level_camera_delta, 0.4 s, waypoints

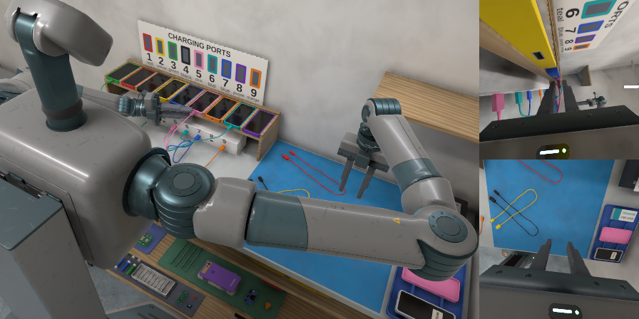R 358 743 695, 0 100 -1, 88 0 -48, 40. L -141 867 1182, 100 0 -8, 0 -100 -1, 18. Base. Camera 1839, 4 68 73, 100 -6 0

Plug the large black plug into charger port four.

R499499498500500500500 L447491490501499515506 B499500500
